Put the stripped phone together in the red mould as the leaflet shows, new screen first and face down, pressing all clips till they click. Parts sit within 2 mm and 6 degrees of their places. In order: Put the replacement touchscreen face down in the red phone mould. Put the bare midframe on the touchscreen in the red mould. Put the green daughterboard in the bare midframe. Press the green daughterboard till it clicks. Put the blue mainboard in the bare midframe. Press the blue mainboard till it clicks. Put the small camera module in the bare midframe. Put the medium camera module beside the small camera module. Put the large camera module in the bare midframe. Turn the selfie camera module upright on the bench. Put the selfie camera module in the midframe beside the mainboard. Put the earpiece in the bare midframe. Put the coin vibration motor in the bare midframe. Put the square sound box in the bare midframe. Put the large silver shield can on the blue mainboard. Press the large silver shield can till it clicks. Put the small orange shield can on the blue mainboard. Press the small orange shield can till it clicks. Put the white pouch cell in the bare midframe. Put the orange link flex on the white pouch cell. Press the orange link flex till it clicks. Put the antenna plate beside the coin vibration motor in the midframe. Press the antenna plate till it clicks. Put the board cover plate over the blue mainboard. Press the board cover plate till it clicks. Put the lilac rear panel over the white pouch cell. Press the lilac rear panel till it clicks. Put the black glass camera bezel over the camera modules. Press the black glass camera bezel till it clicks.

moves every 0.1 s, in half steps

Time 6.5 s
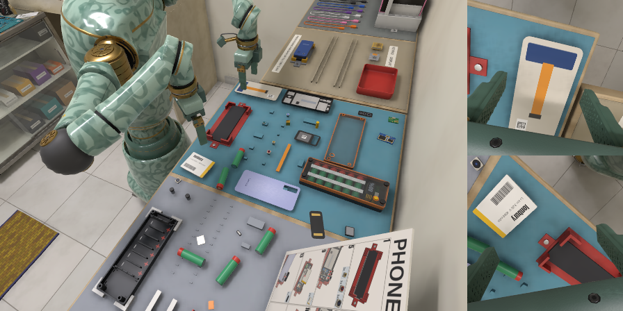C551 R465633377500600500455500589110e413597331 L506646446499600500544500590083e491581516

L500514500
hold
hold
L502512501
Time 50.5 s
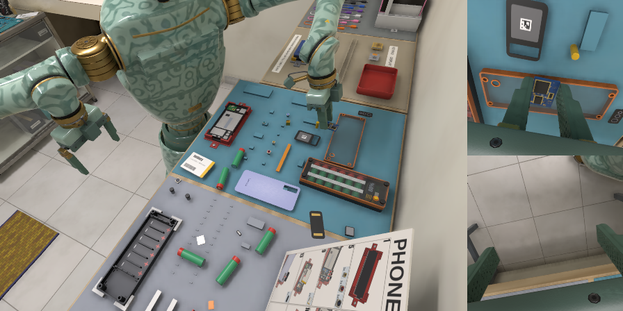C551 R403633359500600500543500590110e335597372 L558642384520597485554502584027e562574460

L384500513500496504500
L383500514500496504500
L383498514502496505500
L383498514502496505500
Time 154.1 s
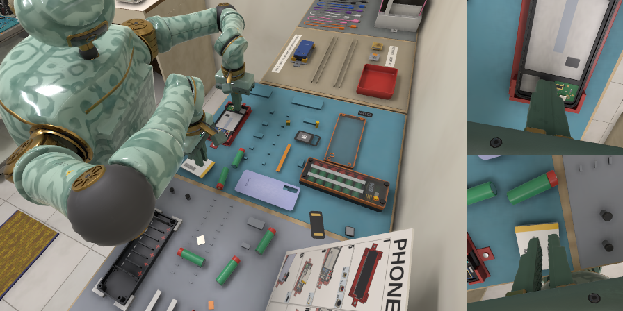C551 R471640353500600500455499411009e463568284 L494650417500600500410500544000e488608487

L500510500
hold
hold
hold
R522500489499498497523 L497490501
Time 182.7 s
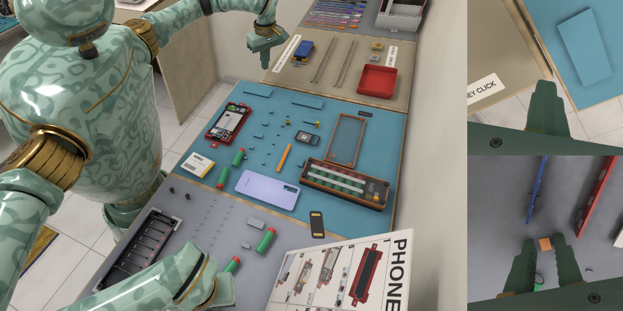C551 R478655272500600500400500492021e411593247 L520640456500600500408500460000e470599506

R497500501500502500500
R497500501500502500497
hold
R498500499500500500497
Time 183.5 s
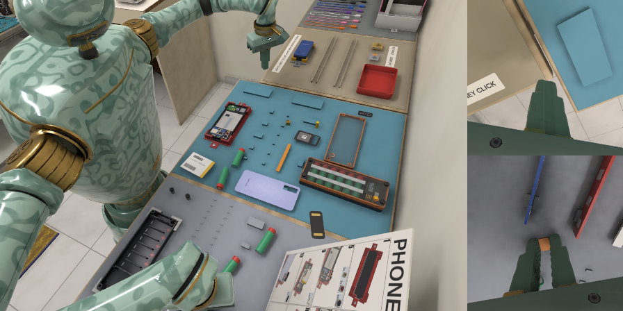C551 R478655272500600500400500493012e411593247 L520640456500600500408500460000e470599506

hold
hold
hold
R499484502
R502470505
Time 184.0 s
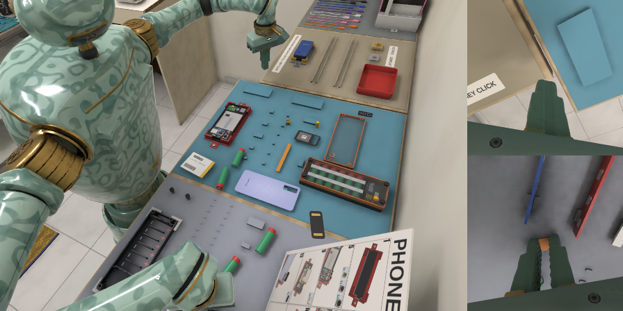C551 R478654272500600500400500493011e411593247 L520640456500600500408500460000e470599506

R510464516
R518464531
R517460542500496500500
R510458550500492500500
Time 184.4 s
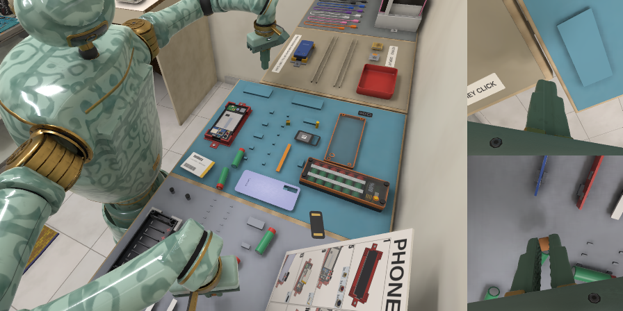C551 R481646278500600500400500492011e416589248 L520640456500600500408500460000e470599506

R503472573500482500500
R500488601500474500500
R498498618502468501500e566468525
R498500623502468501500e577462534
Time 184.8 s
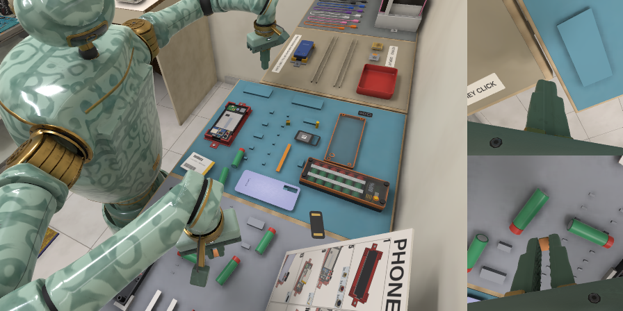C551 R482642294500600499402500479011e427584251 L520640456500600500408500460000e470599506

R498500623503468499500
R497500620503468499500
R497500620503468499500
R498500623502468501500
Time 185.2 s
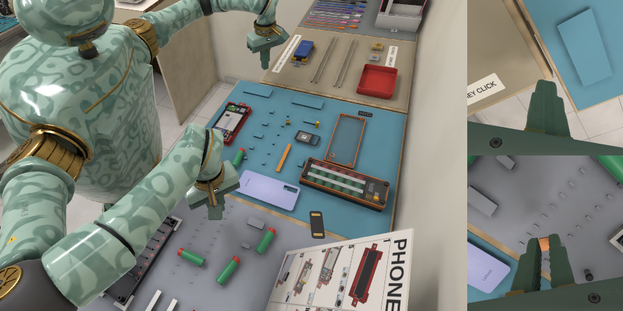C551 R482642322500600499411500454011e445577262 L520640456500600500408500460000e470599506

R498500623502468501500
R499500621503468499500
R498498623503468499500
R498498623503468499500
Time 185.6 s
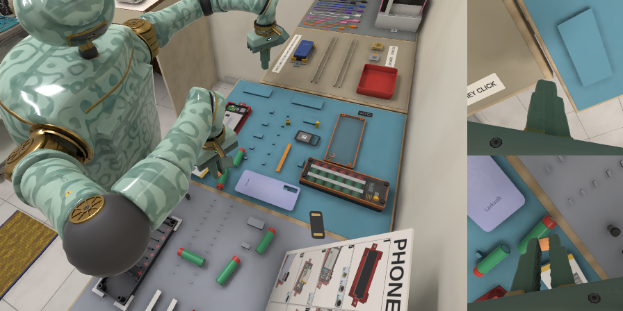C551 R482643347500600499424499435011e462574280 L520640456500600500408500460000e470599506

R498500623503468499500
R499500621503468499500
R499498621503468499500
R499500616503468499500
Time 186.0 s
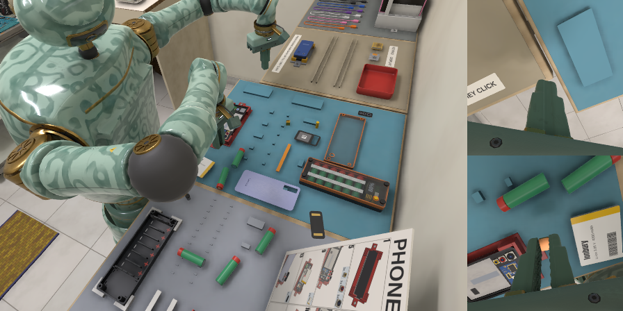C551 R482643372500600499441499419011e474574303 L520640456500600500408500460000e470599506

R498506597503474499500
R499516573503480499500
R501526543503488499500
R502530519
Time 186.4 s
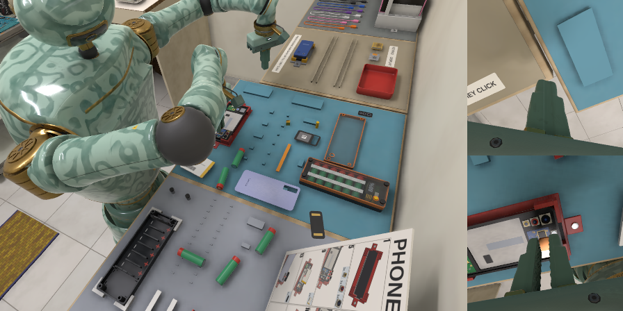C551 R482646388500600500454499411011e478578318 L520640456500600500408500460000e470599506

R502520505
hold
hold
hold
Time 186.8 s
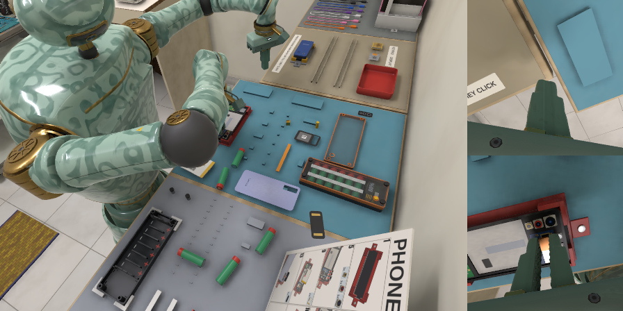C551 R482649389500600500455500411011e479580319 L520640456500600500408500460000e470599506

R498504499
R498508499500498500500
R497510501
R497508501
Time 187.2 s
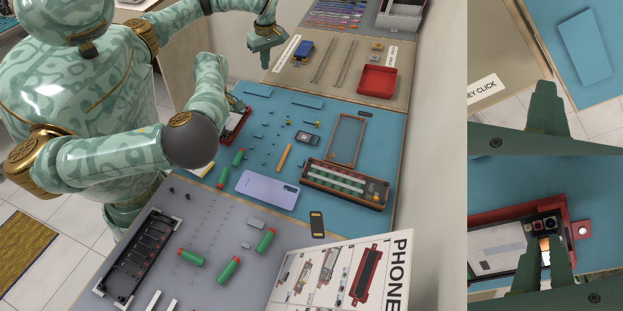C551 R482650389500600500456500410011e479581319 L520640456500600500408500460000e470599506

R498504499
R498500499500500500503
hold
R500500500
hold
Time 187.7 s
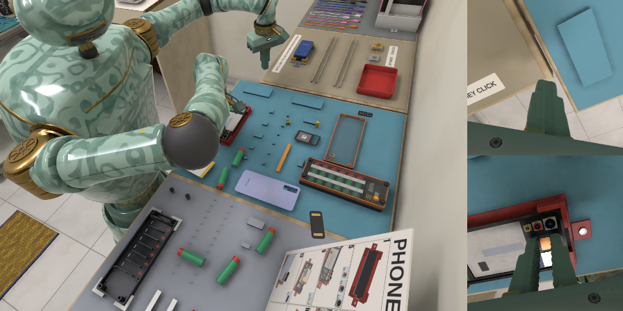C551 R482651389500600500456500410014e479582319 L520640456500600500408500460000e470599506

hold
hold
R498492499
R500488500500502500486
R499490502
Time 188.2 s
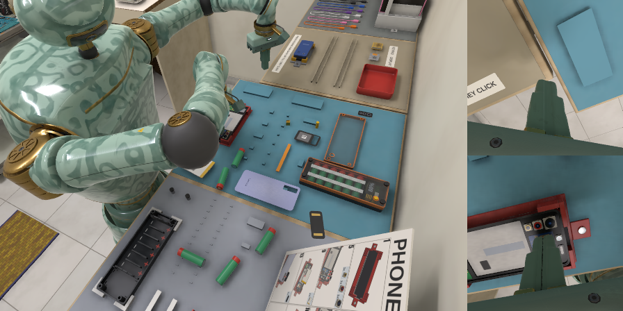C551 R482649389500600500455500411000e479581319 L520640456500600500408500460000e470599506

hold
hold
hold
R498504499
R498510499
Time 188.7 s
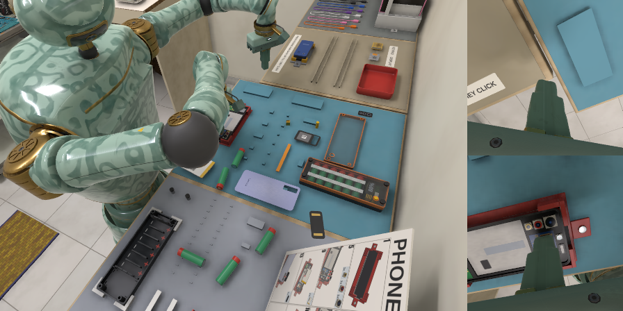C551 R482650389500600500455500411000e479581319 L520640456500600500408500460000e470599506

R498514499
R500512500
R500512500
R500516500
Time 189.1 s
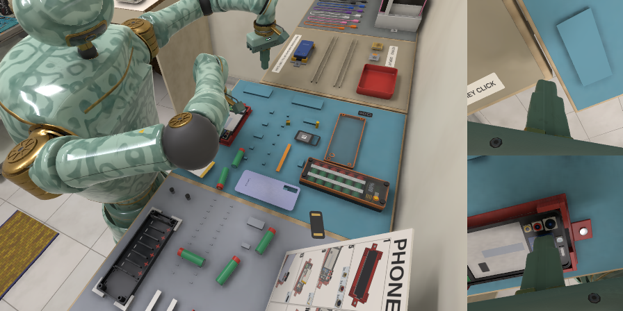C551 R482651389500600500455500411000e479582319 L519640456500600500408500460000e470599506

hold
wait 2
R498494499
R497474496500496500500e495478497
R490456484501478498500e490468484
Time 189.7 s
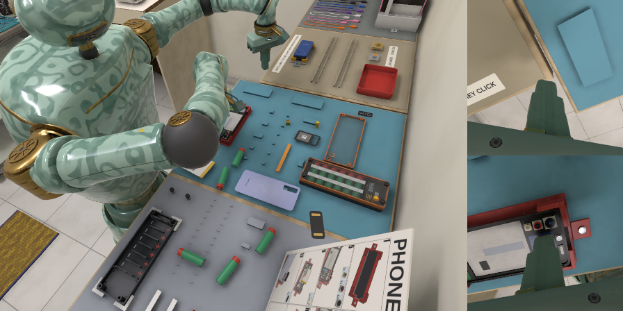C551 R482650389500600500455500411000e479580319 L520640456500600500408500460000e470599506

R480452469501460498540e490478466
R472468454500442500540
R467488445500430500540
R465498442500426500540
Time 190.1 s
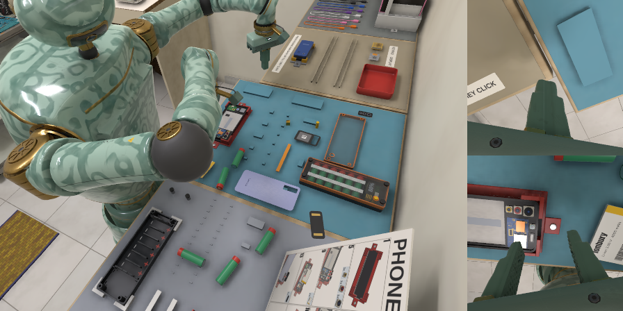C551 R477642382500600500486500401050e477579309 L520640456500600500408500460000e470599506

R463500441500424500540
R461500440500424500500
R463500441501424498500
R463500441499424497500
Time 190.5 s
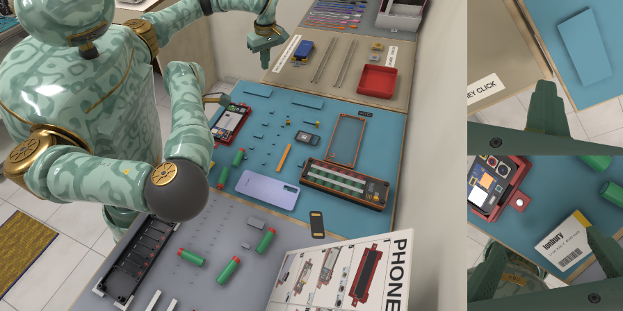C551 R470642370500600501541500409089e475586296 L520640456500600500408500460000e470599506

R464502443498428499500
R470508453497440501500
R479512467500458500500
R488510483500476500500
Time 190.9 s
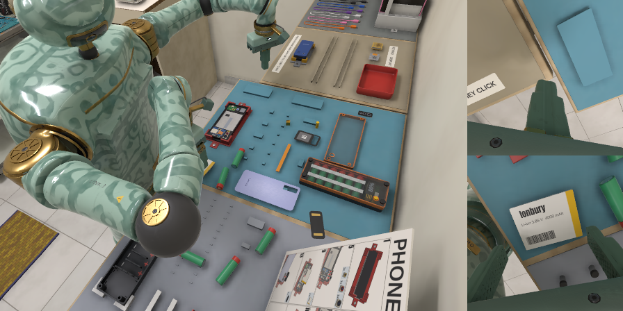C551 R462644358501600500580500440089e472592287 L520640456500600500408500460000e470599506

hold
hold
hold
R503514499
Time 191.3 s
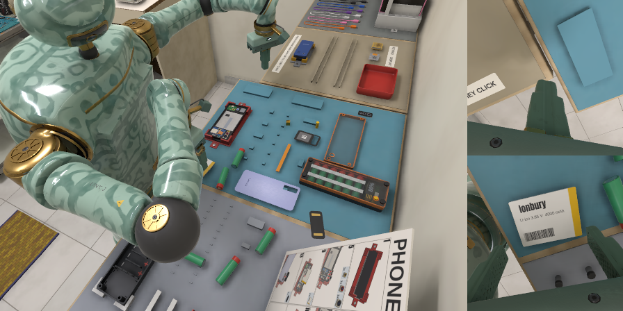C551 R462644358500600500583500444089e471593286 L520640456500600500408500460000e470599506

R505528498
R506534496
R505530496500502500500
R501522498
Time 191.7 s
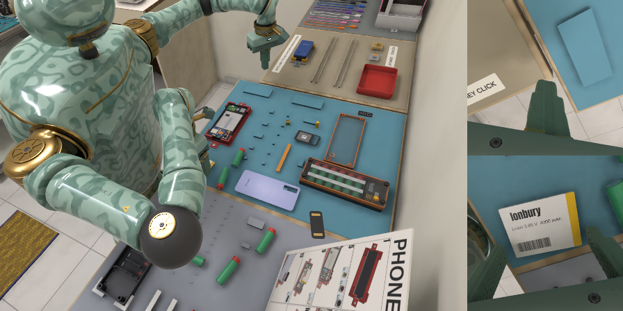C551 R463650357500600500582500443089e471599286 L520640456500600500408500460000e470599506

R500514500
R499508502
hold
hold
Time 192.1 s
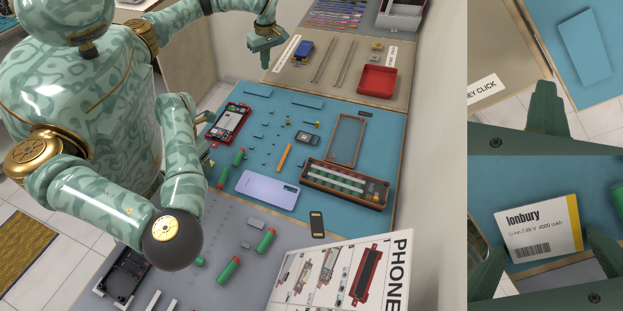C551 R463653357500600500582500443089e471601286 L520640456500600500408500460000e470599506

R498498499500500500486
hold
hold
hold
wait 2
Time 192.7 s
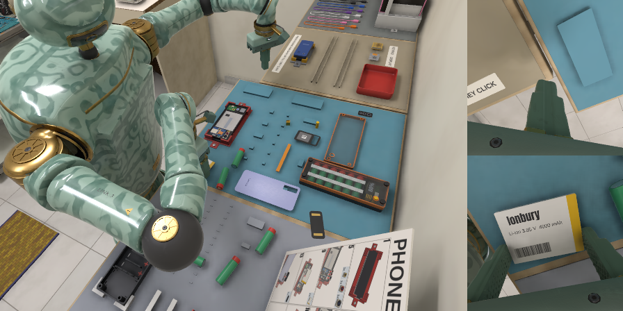C551 R463653357500600500582500443079e471600286 L520640456500600500408500460000e470599506

R501474503
R504450506500506500500
R511446530500526500500
R523460557497548501500
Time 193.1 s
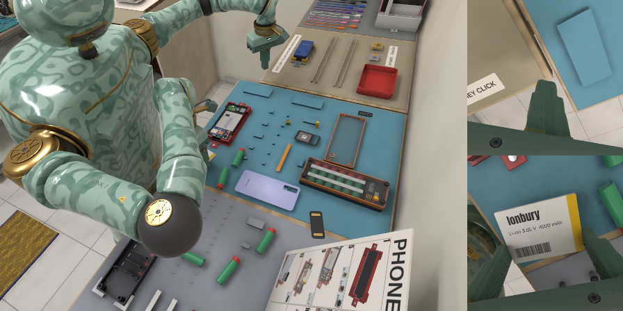C551 R465645360500600500577500436079e472593288 L520640456500600500408500460000e470599506

R533478580496568503500
R540492594499580502500e527464592
R541498600500586500500e522472599
R543500600499586502500
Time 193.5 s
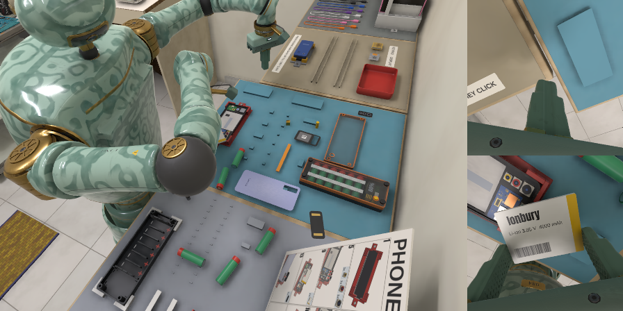C551 R474643381499600498525498403079e478583307 L520640456500600500408500460000e470599506

R542500602499588502500
R541500600499586502500
R536506588500576500500
R529514571500562500500
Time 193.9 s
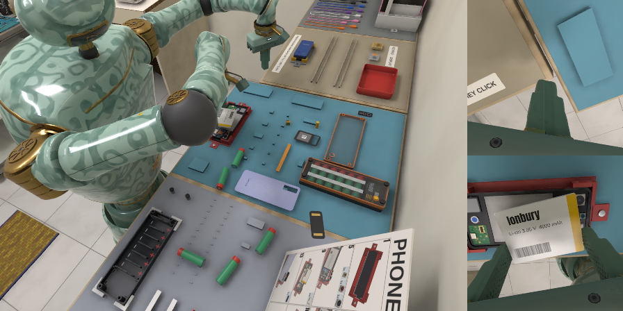C551 R483643400497600498467497406079e478578328 L520640456500600500408500460000e470599506

R519524546500540500500
R509528522501518498500
R504522506501506498500
hold
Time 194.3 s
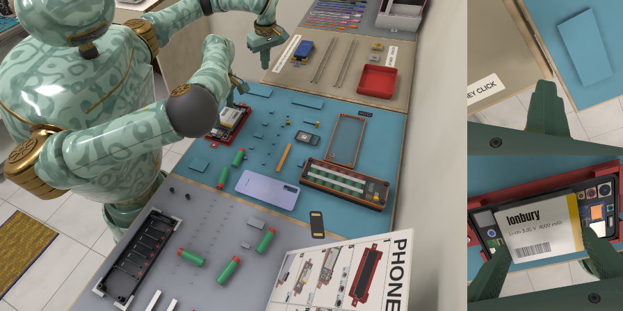C551 R485648405497600499455498411079e478580335 L520640456500600500408500460000e470599506

hold
hold
R499506497
R497512496501502498500
R496512498
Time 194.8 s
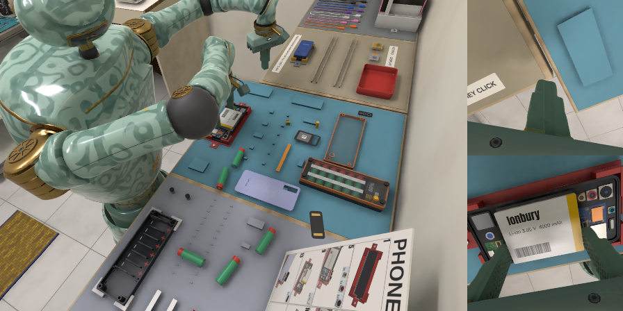C551 R485649404497600499455498411079e479581335 L520640456500600500408500460000e470599506

R498508499
R502504501
R504502502
R504500502
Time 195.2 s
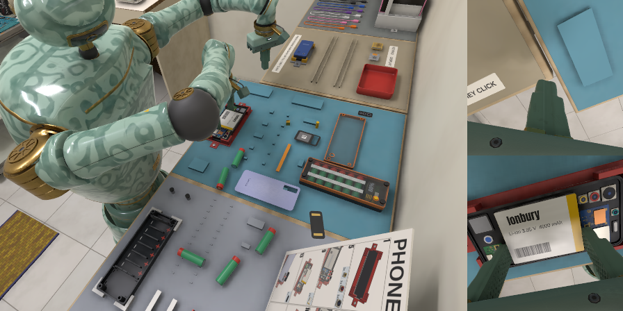C551 R485651404498600499454498411079e479582335 L520640456500600500408500460000e470599506

R504500500
hold
hold
hold
R503498499500500500510
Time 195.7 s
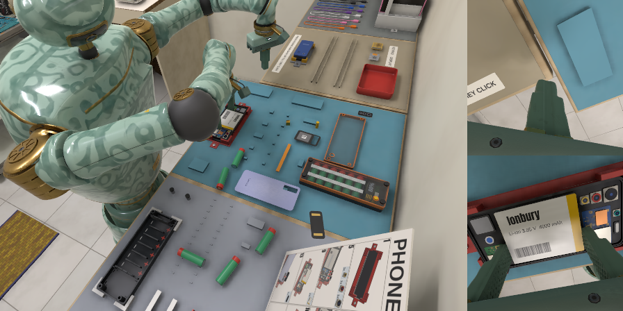C551 R485651404497600500454498411079e479582335 L520640456500600500408500460000e470599506

R503498499500500500504
hold
hold
R497500501
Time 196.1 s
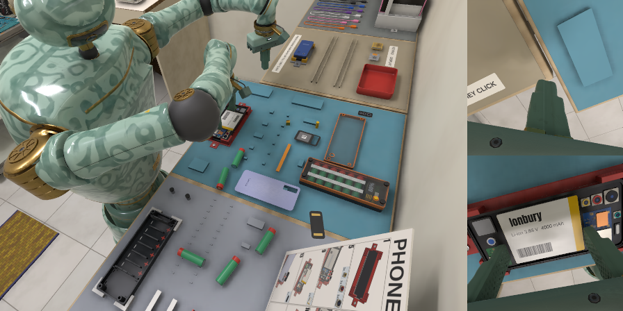C551 R486651404497600500454498411083e479582335 L520640456500600500408500460000e470599506

hold
R498494499 L500498487500490500529
R498484499 L503498463500474500500
R499470493 L504498435500454500500
